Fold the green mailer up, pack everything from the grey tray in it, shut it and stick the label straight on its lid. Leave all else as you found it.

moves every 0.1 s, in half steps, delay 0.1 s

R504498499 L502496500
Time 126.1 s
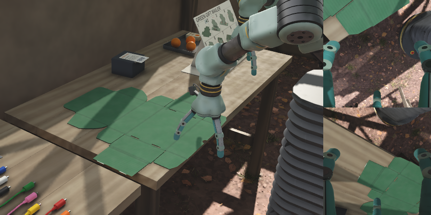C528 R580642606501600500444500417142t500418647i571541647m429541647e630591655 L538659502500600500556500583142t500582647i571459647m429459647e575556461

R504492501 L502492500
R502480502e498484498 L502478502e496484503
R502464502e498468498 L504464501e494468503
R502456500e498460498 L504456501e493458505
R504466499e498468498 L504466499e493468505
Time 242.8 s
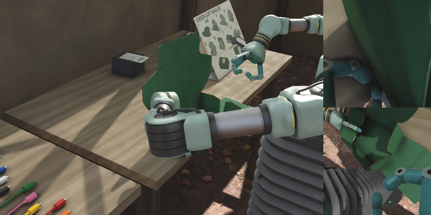C528 R578651593453573450545568558084t500389626i517510608m483510608e675608632 L522689534525587542545451575082t500609628i516491608m484490608e509619442

R510508486532504466500e436468509 Lt500502499e501506504
R502508482534502468500e421462508 Lt500504499
R490510475536500471500e405466506 Lt500504498
R475514466538496477500e384470499 Lt500504497
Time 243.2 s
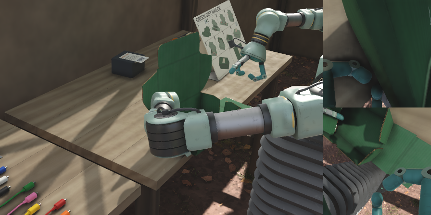C528 R580654591469589467558546568084t500389626i517510608m483510608e665602633 L522689534525587542545451575083t500611627i516491608m484490608e509619442

R455518458539490483500e363470491 Lt500501499
R434522448539484493500 Lt500498501
R419524441539478500500 Lt500496502
R411524437538474506500 L502508496502500499500t500496502
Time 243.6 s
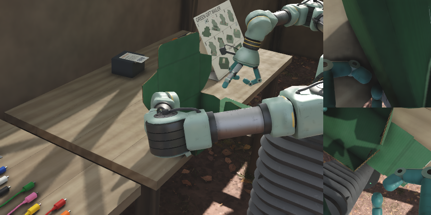C528 R574657586480597487558522578084t500389626i517510608m483510608e644597632 L522689534525587542545451575085t500614625i516491608m484490608e509619442

R407524435536474507500 L503508498503500498500t500496502
R409526434534474508500 L504508499504500495500
R419530437531478506500 L504506499504500495500t500500501
R438540448521484505500 L504506499504500495500t500502499
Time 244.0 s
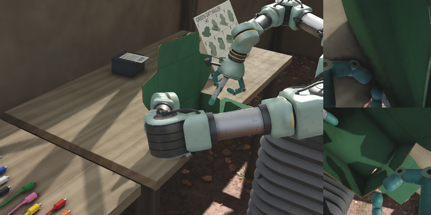C528 R558662575477597506545505589084t500389626i517510608m483510608e617594623 L523689535525587543545450574082t500609628i516491608m484490608e509619441

R456550460 L503506501505500497500t500504498
R473560475 L504506502505500497500t500504498
R479562480 L506506501505500497500t500504498
R483562482 L504506499t500501499
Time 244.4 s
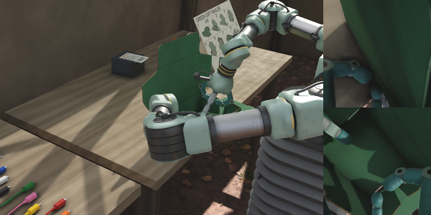C528 R548671567475596513538497592084t500389626i517510608m483510608e603597615 L523689535527585545544447572085t500613626i516491608m484490608e509621440

R482558481 L504502499502500496500t500498501
R481548479 L504496499505500497500
R479538480 L504490502508500494500t500496502
R477530477t500502501 L504482502508500494500t500496502
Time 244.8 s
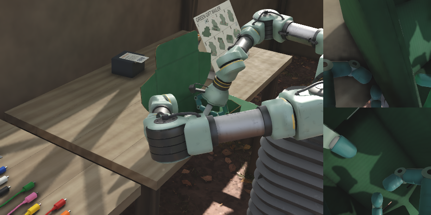C528 R545681564474596512538499592085t500388626i517510608m483510608e600605612 L523689535528584546544446572085t500613625i516491608m484489608e510621440

R477522477t500502502 L504476502508500494500t500495502
R478512474t500501501 L507478503507500496500t500501499
R482502476t500499500 L507484503t500503499
R482492476t500498499 L505492504
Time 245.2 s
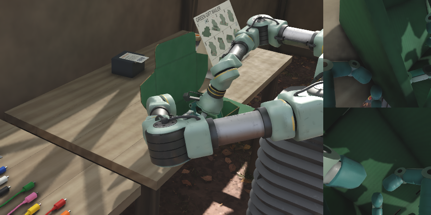C528 R541685560475596513538498593083t500390627i517510608m483510608e595609608 L523686535531581550542441569082t500609627i516491608m484489608e510621438

R484484480t500496497 L504498502
R484480480 L504502502
R486476483t500495495 L504506502
R489472483t500496496 L504508502498500501500
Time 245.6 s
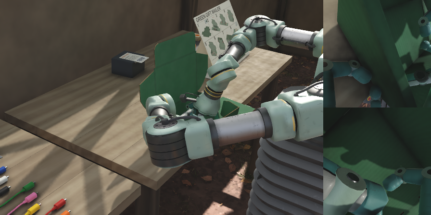C528 R538684557475596513538497593082t500392630i517510608m483510608e591608605 L523685536532580551542440568084t500612626i516491608m485489607e510622437

R491474487t500495495 L507510503497500502500
R494480492t500493494 L508508502495500503500
R497490495t500490493 L507508503495500503500
R499500498t500488492 L507510503495500503500
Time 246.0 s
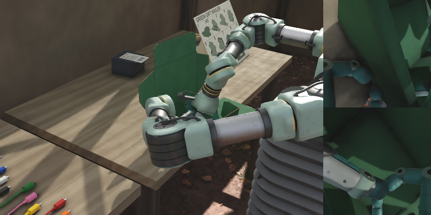C528 R536681555475596514538496593078t500398633i517510608m483510608e590606603 L523687535531581550542441569084t500612626i516491608m485489605e510622438

R502508499 L507514503495500503500
R501514497t500488490 L507518503
R501514497t500490491 L507516503
R499510496t500492493 L507514503t500499500
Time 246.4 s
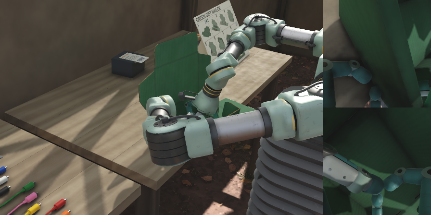C528 R537682556474596513538498592080t500394632i517510608m483510608e591607604 L523689535530582548543443570084t500612626i516491608m486489604e510622439

Rt500494495
Rt500496496 Lt500498501
Rt500497496
Rt500497496 Lt500500501
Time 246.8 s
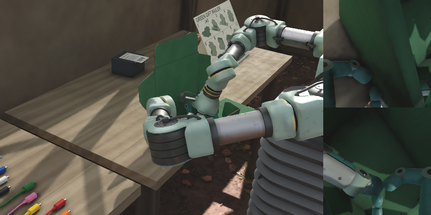C528 R537684556474596512538499593081t500394631i517510608m483510608e591608604 L523689535530582548544443570083t500611626i516491608m486489604e510622439

hold
Rt500494496
R504498502t500492495 L507510503
R516490520503504498500 L502504499
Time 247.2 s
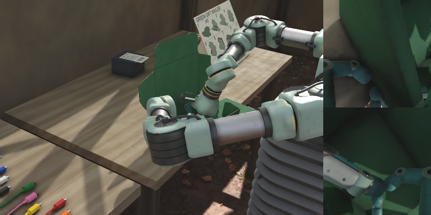C528 R536684555474596512538499593080t500395630i517510608m483510608e591608604 L523689535529583548544444570083t500612627i516491608m485489604e510622439

R533478538503508498500t500491494 L495496496500502500500
R550446548504512495500t500493495 L490488492498502501500
R562424549503516491500t500499499 L486478490497502502500t500500499
R572414550501518487500t500502501 L484456484493502504500t500500499
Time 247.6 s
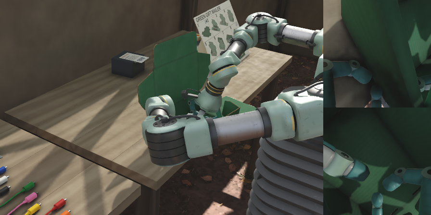C528 R541681561476596514541497591086t500385625i517510608m483510608e594605607 L522688534530583547544444570084t500611627i516491608m484490608e510621438

R580424554498520487500 L485444478488500508500
R588440561495520486500t500502501 L490454482490500507500
R593452565493520486500 L498472489492500506500t500501500
R594456567492520484500 L499476496486504512500
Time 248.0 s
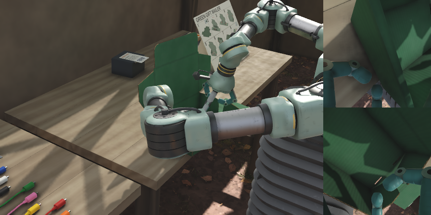C528 R554667570485597516551494586085t500388626i517510608m483510608e604594615 L519681531527586543547449572084t500611626i516491608m484490608e509615437

R593458565490520485500 L498464497477506520500
R598464562488520486500 L499452498470508527500
R604474558488522489500 L501448497468506531500
R613488549485524496500 L502446499468506531500
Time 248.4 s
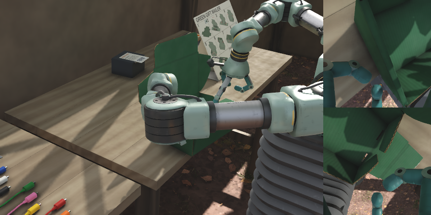C528 R570660582495599512560494580084t500389626i517510608m483510608e622590625 L518676530520593532553462576084t500612626i516491608m484490608e508607442

R617500541483524500500 L503446501468506531500
R618512536483524504500 L504446502468508531500
R615524531482522505500 L508448504468508531500
R604548529481516511500 L509450506468508531500
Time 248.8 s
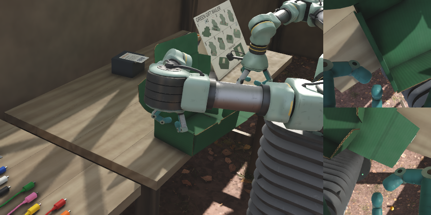C528 R590660590497600502571501571084t500389626i517510608m483510608e646593632 L517667530502599513561488578084t500612626i516491608m484490608e508594453

R587572525480508513500 L511454509468508531500
R566594523481496515500 L513458513468508531500
R548608518481490518500 L514468517468508531500
R538614506481494522500 L518490524469510529500
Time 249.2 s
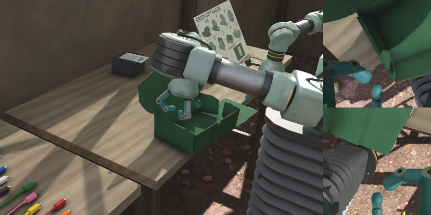C528 R606671595490599490575514565084t500389626i517510608m483510608e674603632 L519659531484599494564515575084t500612626i516491608m484490608e511581469

R535614491481502525500 L522514533469512529500
R533610473479510529500 L529534539469512529500
R527606465477516530500 L530546540472512526500
R511602466477520530500 L523554530479510519500
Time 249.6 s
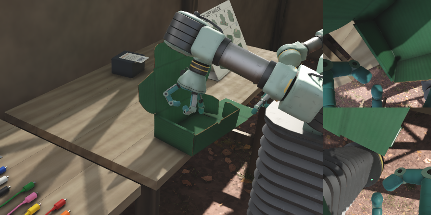C528 R611692594476595478571532563084t500389626i517510608m483510608e688611628 L522660536466591477564540565084t500612626i516491608m484490608e520576489

R492594474479520529500 L514560517488506511500
R472574487484518526500 L503560505
R460550501486514522500 L498558497
R446526520490512517500e463520510 L496550493501500502500
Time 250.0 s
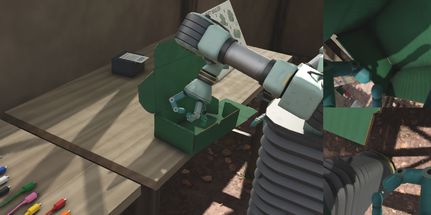C528 R611709590458586470570552549084t500389626i517510608m483510608e690617627 L524670540457585470563552558084t500612626i516491608m484490608e526582503

R444510531493512514500e459512511 L497540492
R455492526495510511500e474502508 L498524494
R473474513498508504500e495494503 Lt500499501
R492450503504512495500e518484498 Lt500498501
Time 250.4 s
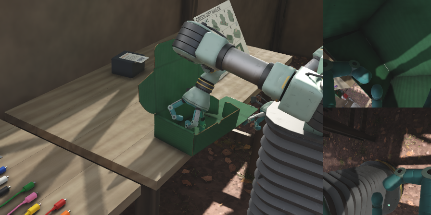C528 R602712593448580469569560541084t500389626i517510608m483510608e684620628 L524676540459587472564549559084t500612626i516491608m484490608e524587502

R502428499509514484500t500499499 Lt500497501
R506418501515510475500 Lt500497502
R503416505518498469500t500498498
R501422502518486466500t500497498 L498514494t500500501
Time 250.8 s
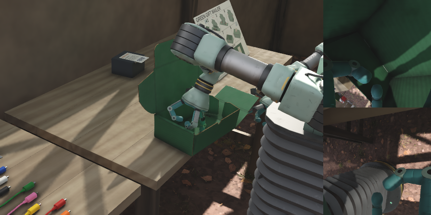C528 R602702594452584476575554538084t500390627i517510608m483510608e687616628 L524676540460588474565547560083t500610627i516491608m484490608e523587501

R493422497516476470500 Lt500502500
R479430495511470478500
R462438494507466488500t500499498
R445454487498468501500t500500499 Lt500501500
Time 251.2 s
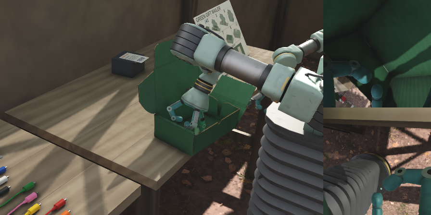C528 R601690595471594481578535551084t500389627i517510608m483510608e680612630 L523677540461588474565547560084t500612626i516491608m484490608e523587500

R440464483491474511500t500500499
R448462484488484515500
R463452491488492515500e489482502 Lt500499499
R472446497489498512500t500496497e498480501
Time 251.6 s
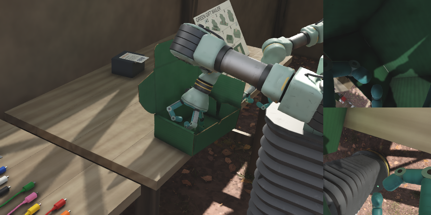C528 R592682593472592474568539562082t500392628i517510608m483510608e672610632 L523676540461588474565547560084t500612627i516491608m484490608e523587500

R471444500491500511500t500495497 Lt500498500
R467446498491502511500t500495497 Lt500497501
R459452494489504512500t500496497 Lt500499500
R450470480490504510500t500498498 Lt500502499
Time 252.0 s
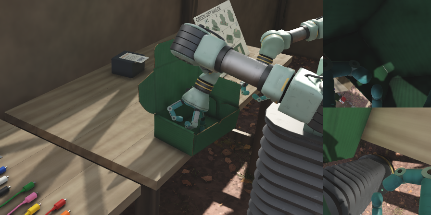C528 R586673592465588468564547560085t500387626i517510608m483510608e672607632 L524677540461588474565547560083t500610627i516491608m484490608e523587501

R443488469491506508500t500501500 Lt500504498
R441512460493504507500t500504502
R443528459492504510500 Lt500504498
R445538462492504510500t500504501 Lt500504498
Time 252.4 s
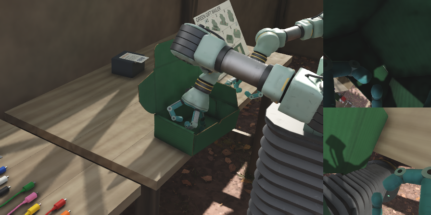C528 R577670588460584464563554556084t500388626i517510608m483510608e666608633 L523677540461588474565547560084t500611626i516491608m484490608e523587500

R449538464493504507500t500502501 Lt500504498
R450534469494504506500t500499500 Lt500502498
R449530471496504505500t500496498 Lt500500499
R450526473496504505500t500496498
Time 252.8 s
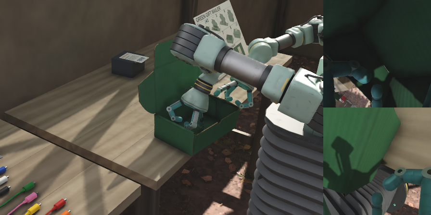C528 R568676582454580461561560552083t500391627i517510608m483510608e657614633 L523677540460588474565547560085t500614626i516491608m484490608e523587500

R454524475t500496498 Lt500498501
R470530484502502499500t500496498 Lt500496501
R486532493504502495500t500498499 Lt500496502
R499536498507502493500t500503502 Lt500496502
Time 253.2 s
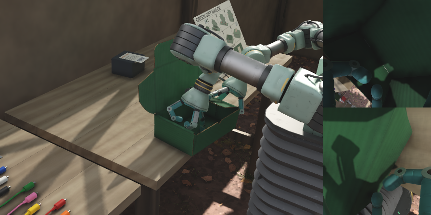C528 R560681578452578460560563550087t500384624i517510608m483510608e650619632 L523677540460588474565547560084t500612626i516491608m484490608e523587501

R503534501507500493500t500503502 Lt500499500
R502530499507500493500t500503502 Lt500501500
R502524499506500491500t500504502 Lt500504498
R502514499t500504502
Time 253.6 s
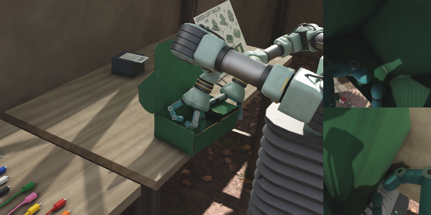C528 R560687578455581463563559552086t500386625i517510608m483510608e647621631 L524677541461588474565547560083t500610627i516491608m484490608e523587501

Rt500504502 Lt500504498
Lt500503498
Rt500500501 Lt500502499
Rt500498499 Lt500499500
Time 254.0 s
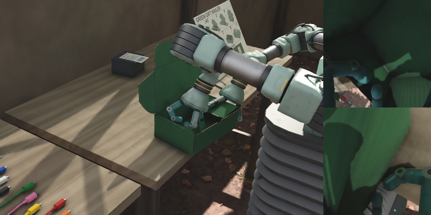C528 R560689578457583464564556552083t500390627i517510608m483510608e645621631 L523677540460588474565547560085t500614625i516491608m484490608e523587501

Rt500496498 L503504498t500497501
Rt500496498 L503474498
L502440496493500507500t500496502
R502502499t500501500 L501418497499504503500
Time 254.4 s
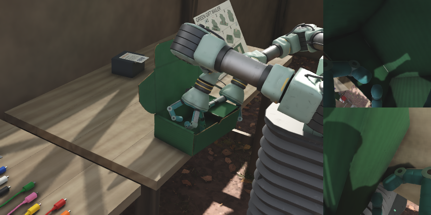C528 R560689578457583464564556552086t500386624i517510608m483510608e646621631 L523676540460587473564548560084t500611626i516491608m484490608e524587501

R504502499t500504502 L502418496511510495500t500501500
Rt500504502 L501446494521514488500
Rt500504502 L502472496529516483500
R503502501t500504501 L503492501533518480500
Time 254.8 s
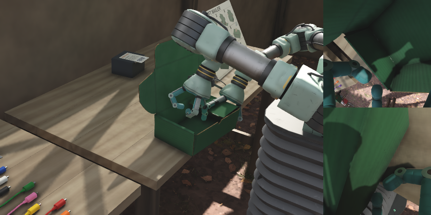C528 R560689578457583465564556553084t500388626i517510608m483510608e646621631 L524664540460589479568544559084t500611627i516491608m484490608e523577495

Rt500503501 L505500504533520480500
Rt500501501 L507502507534520479500
Rt500497500 L510504508534520479500
Rt500498500 L511508512534518479500
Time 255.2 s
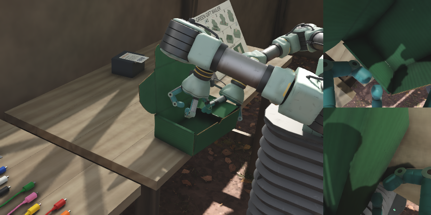C528 R560689578457583465564556553082t500391627i517510608m483510608e646621631 L525663541470595501579524557084t500612626i516491608m484490608e516580482

Rt500498500 L516516516531518481500
L520530523523512487500
Rt500501502 L523544528513508491500
Rt500504503 L522556526
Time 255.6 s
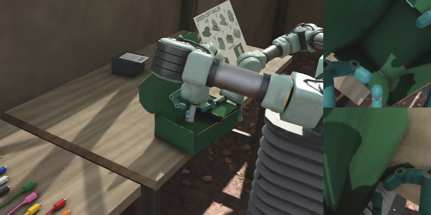C528 R560689578457583465564556553086t500386625i517510608m483510608e646621631 L527666545482596521586505551084t500612626i516491608m484490608e511588471

Rt500506504 L520560525
Rt500504503 L520560523
R502500496t500503501 L521556524
R499492496498500501500t500503501 L522546526
